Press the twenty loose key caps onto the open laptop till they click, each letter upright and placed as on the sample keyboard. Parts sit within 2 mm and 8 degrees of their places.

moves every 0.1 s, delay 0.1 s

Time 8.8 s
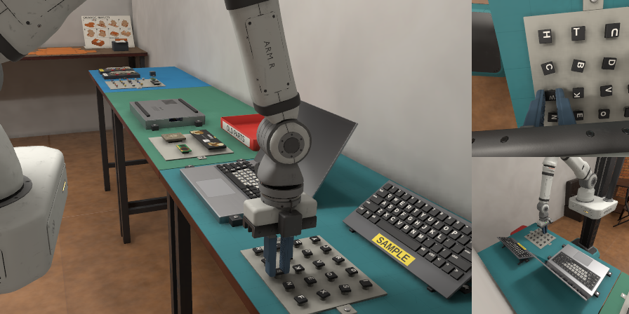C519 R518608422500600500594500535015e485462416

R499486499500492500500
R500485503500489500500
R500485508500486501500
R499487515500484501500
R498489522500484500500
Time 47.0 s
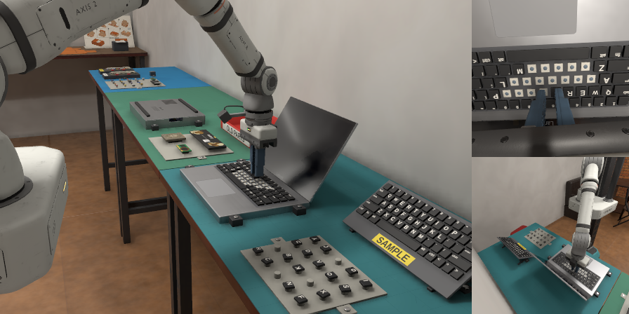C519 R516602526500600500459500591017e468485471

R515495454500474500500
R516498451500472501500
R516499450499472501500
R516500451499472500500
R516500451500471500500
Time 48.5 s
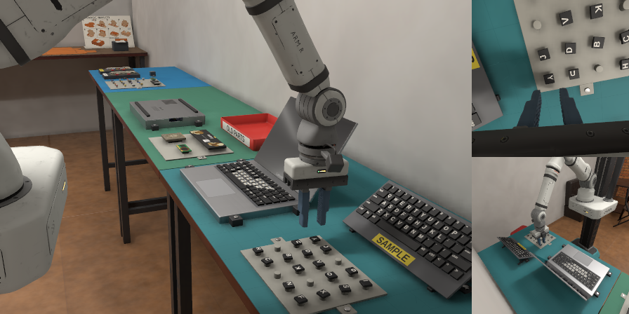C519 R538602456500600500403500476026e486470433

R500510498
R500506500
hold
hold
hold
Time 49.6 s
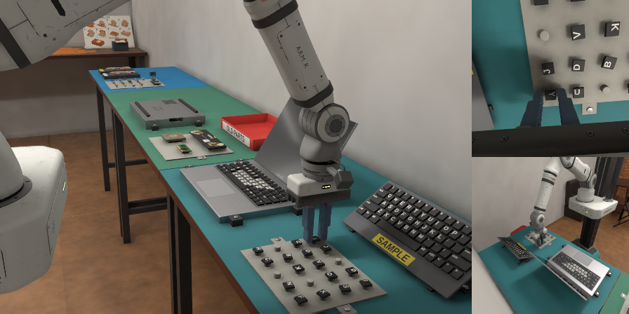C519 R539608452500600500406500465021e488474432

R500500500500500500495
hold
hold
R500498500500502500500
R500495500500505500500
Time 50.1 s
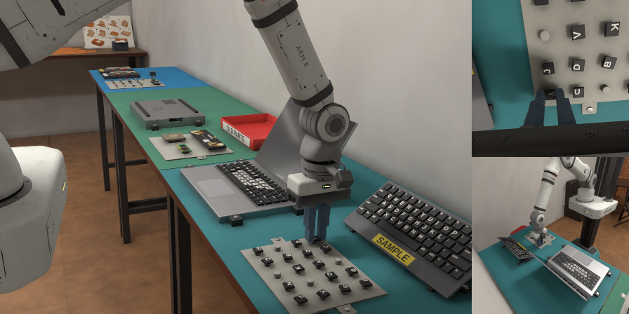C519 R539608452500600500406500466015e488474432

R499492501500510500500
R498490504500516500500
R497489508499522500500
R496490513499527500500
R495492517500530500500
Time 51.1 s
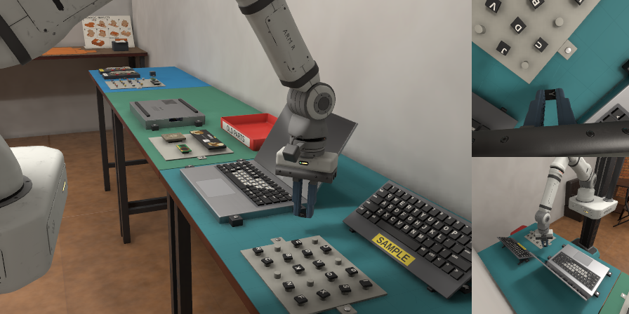C519 R534602466500600500411500546015e483470439

R490500531500532499500
R489500531500532500500
R490500531500532500500
R490500531500532500500
R490500532501531500500
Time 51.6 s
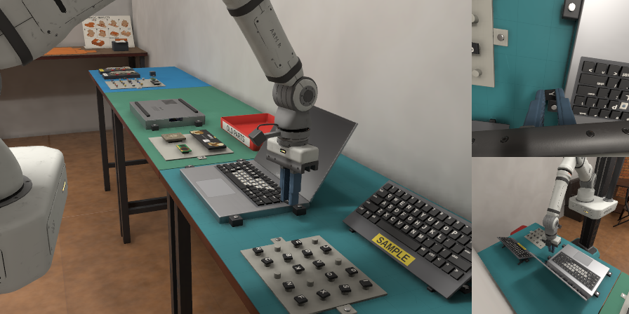C519 R529602483500600499450500587015e479472448

R489500532501531500500
R489500531500532500500
R490499531500532500500
R490499531500532499500
R490500531500531499500
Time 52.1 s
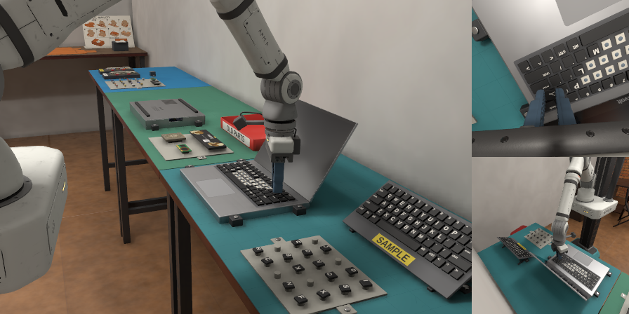C519 R525602497500600500498500600015e475476457

R490500531500531500500
R490500531501532500500
R490500530501532500500
R490500527500532500500
R492500524500531500500
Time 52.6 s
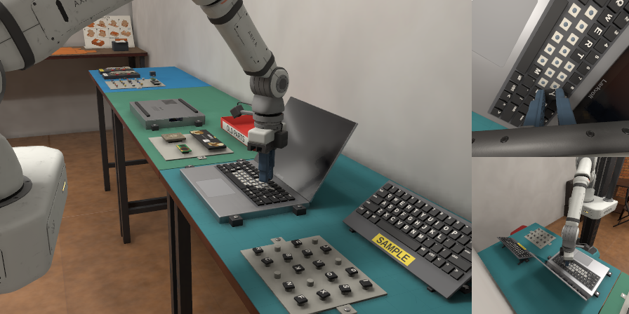C519 R520602513500600500552500585015e471480465

R494500520500531499500
R495500516500530499500
R496500512500526500500
R497500508500520500500
R498501505500514500500
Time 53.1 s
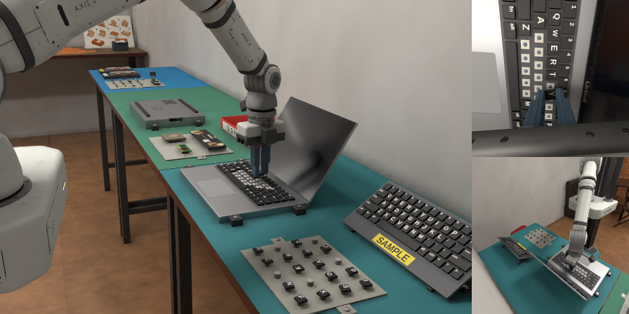C519 R516602524500600500590500544015e469484470

R499500503500508500500
hold
R500500500
hold
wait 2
R500504499
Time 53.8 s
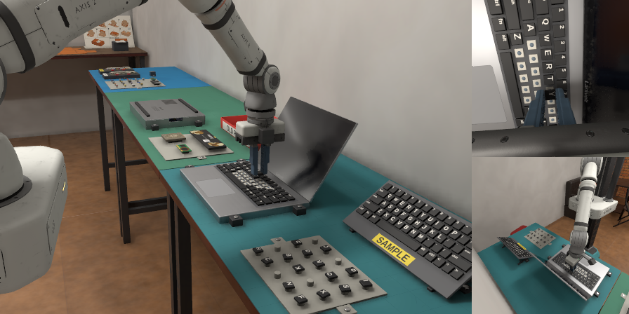C519 R516602525500600500594500535015e469485471

R500508499
R500508499
R500504499
R500502499
hold
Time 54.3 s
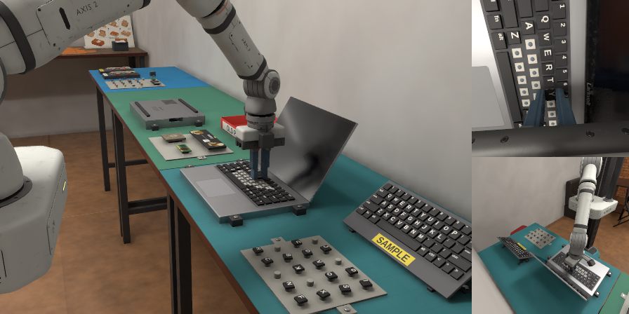C519 R516605524500600500594500535015e469487471

hold
hold
R500500500500500500510
R500500500500500500506
hold
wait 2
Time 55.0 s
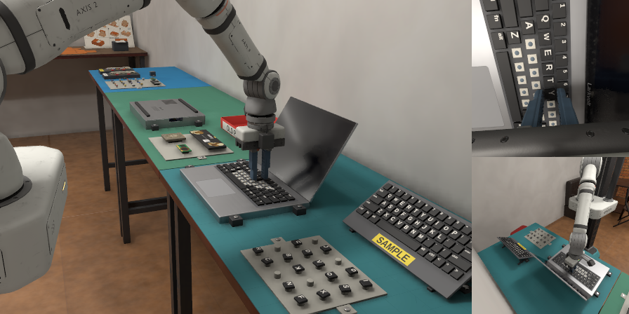C519 R516605524500600500594500535021e469487471

R500498500
R500497500
R500497500
hold
hold
hold
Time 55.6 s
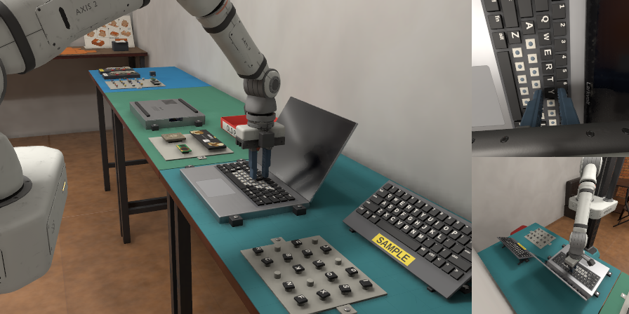C519 R516604524500600500594500535021e469486471

R499499500500500500495
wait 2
R500500500500500500495
R500500500500500500495
R500500500500500500496
R500500500500500500497
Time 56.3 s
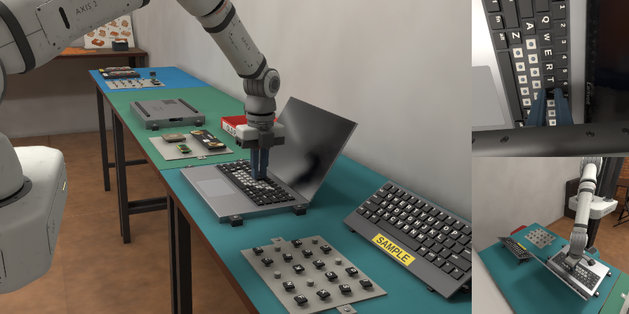C519 R516604524500600500594500535011e469486471

hold
R500500500500500500497
hold
hold
hold
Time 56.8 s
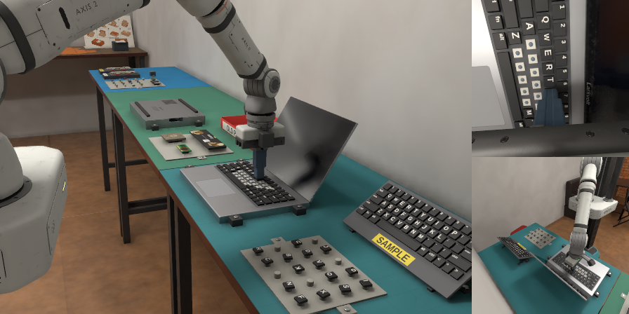C519 R516604525500600500594500535000e469486471

R500501500
R499504500
R499507500
R499509500
R499510500
hold
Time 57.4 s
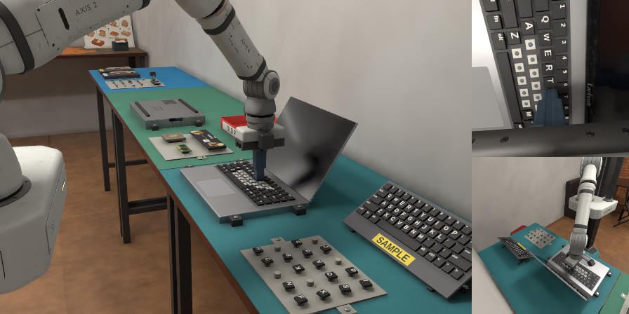C519 R516605525500600500594500535000e469487471

hold
R499500497500500500526
R500491491
R503485479
R507482467
R509489455
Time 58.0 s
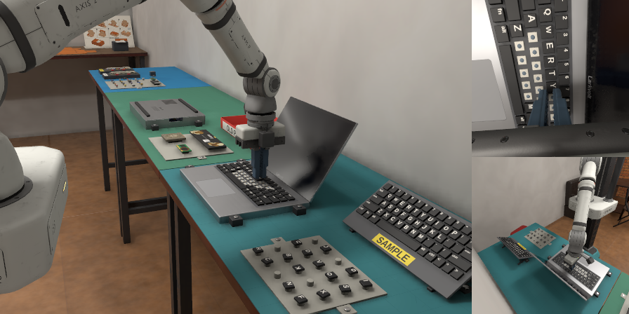C519 R516602521500600500594500535012e469483469

R510495447
R511498442
R511499442
R511500442
R510500442
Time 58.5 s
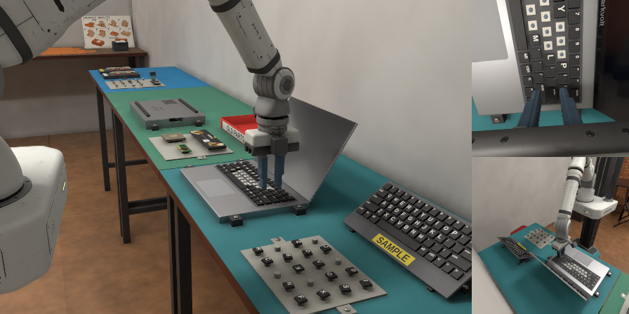C519 R521599497500600500594500535026e474471455

R510500442
R511500443
R511501443
R511504444
R509510453
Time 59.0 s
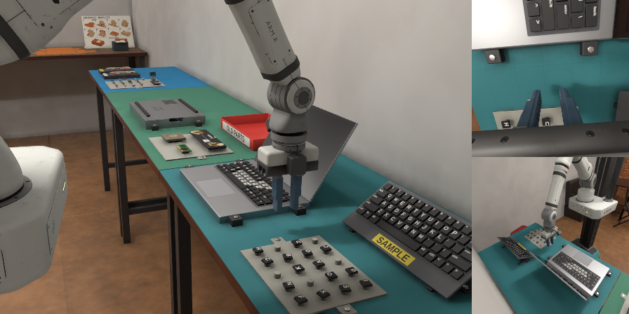C519 R526600467500600500594499535026e479465439

R507515464
R504517480
R501515491
R500510498
R500506499
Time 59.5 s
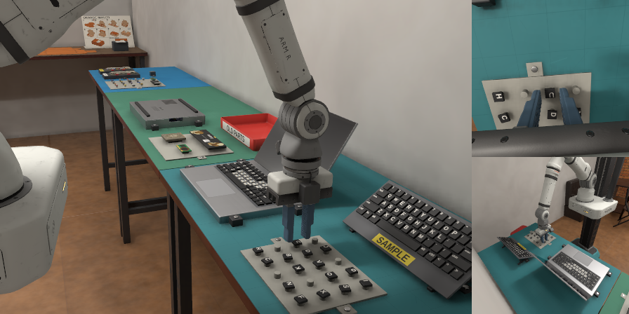C519 R529607448500600500594500535026e485468431

R500503500
hold
hold
R500499500
hold
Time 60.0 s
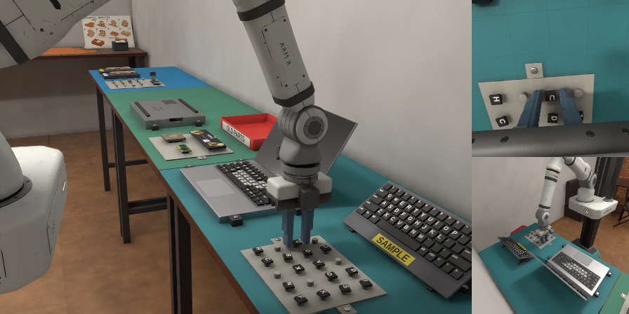C519 R529608448500600500594500535026e486469431

hold
R500500500500500501495
hold
hold
R499500500500500500495
hold
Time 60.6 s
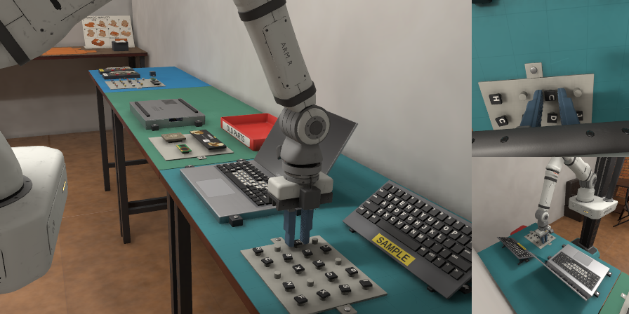C519 R529608448500600500594500535017e486469431

R500499500500500500495
hold
hold
R500498500500499500500
R500495500500497500500
R499492503500492500500
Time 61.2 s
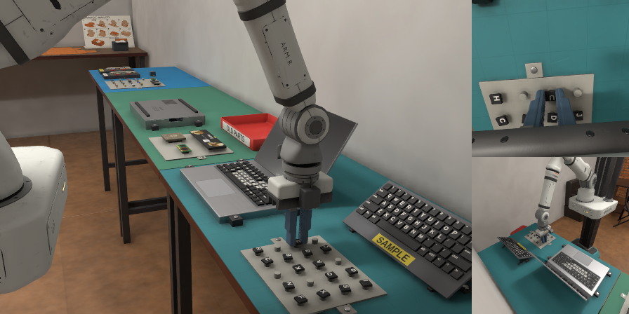C519 R529608448500600500593500536015e486469431

R498490507500487500500
R497490515500482500500
R496491522500479500500
R495492530500477500500
R493494537500476500500
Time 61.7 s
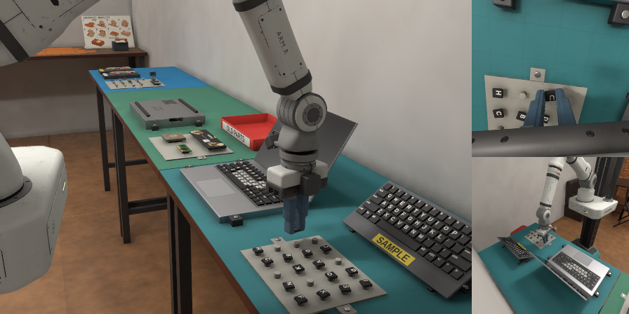C519 R529604452500600500584500554015e483466434

R492496544501475500500
R491498551501475500500
R490500555500475500500
R490501556500476500500
R490500556500476500500
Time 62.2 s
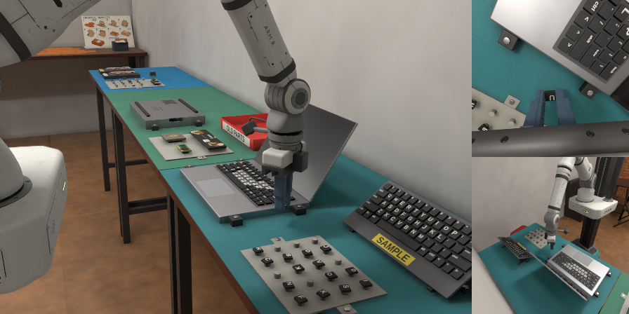C519 R525602477500600500549500587015e478469447

R490499555501476500500
R490500553501475500500
R491500549500475500500
R493500542500476500500
R494501535500476501500
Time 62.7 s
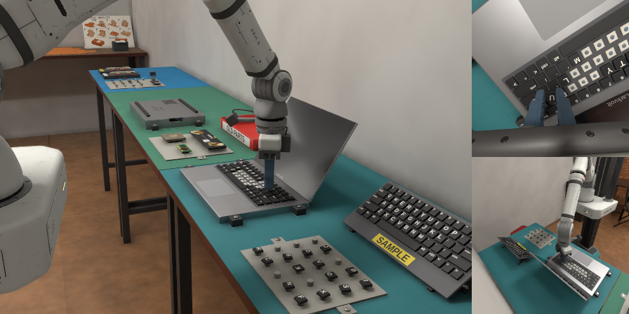C519 R520602505500600500507500600015e472476461

R495502528501477501500
R496504522501480500500
R497504515500485500500
R498505509500490500500
R499505505500494500500
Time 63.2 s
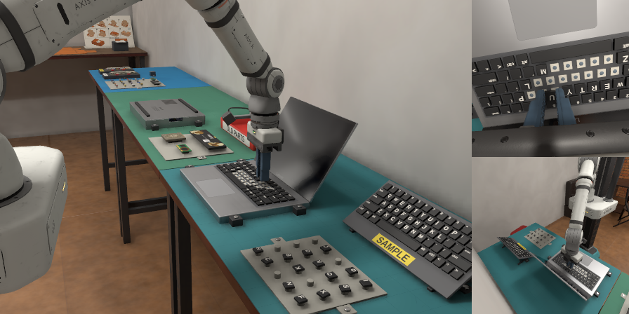C519 R518603519500600500470500595015e470483468

R500505502
R500504500
hold
hold
hold
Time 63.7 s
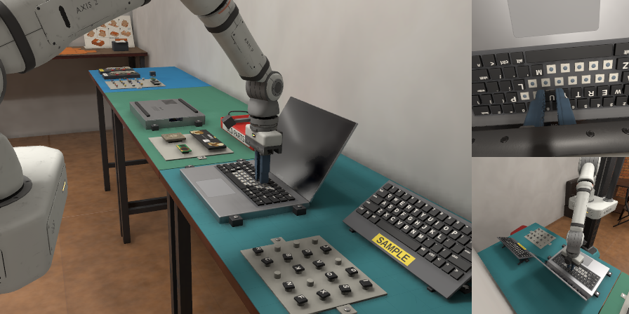C519 R518605520500600500465500594015e470485469

R500500499500500500510
R500500499500500500506
hold
hold
hold
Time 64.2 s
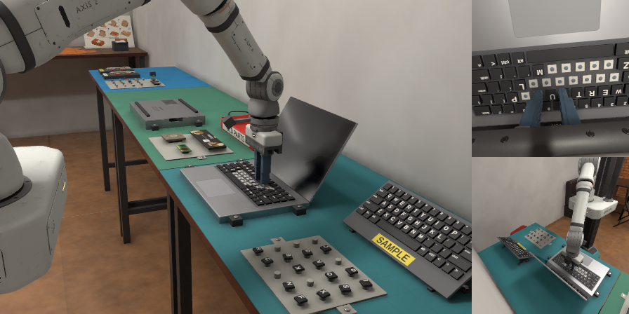C519 R518605520500600500465500594021e470485469

hold
R500499500
R500497500
R500496500
hold
hold
